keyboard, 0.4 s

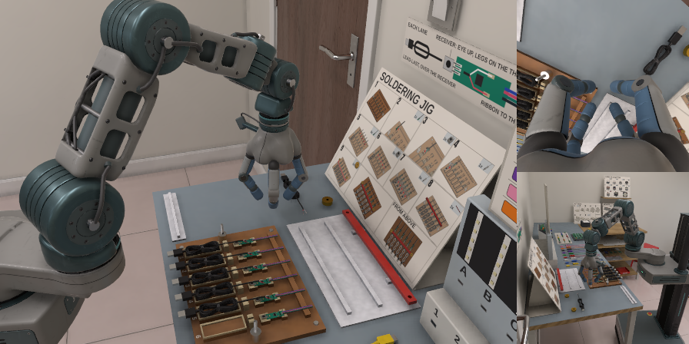R 23 577 829, -1 100 -1, 100 1 -2, 42, tips 0 -30 158, 30 0 158, 0 30 158, -31 0 158. Base. Camera 1459, -1 53 85, 100 2 0

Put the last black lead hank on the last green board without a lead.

> d34 f2 w88 e21 x1
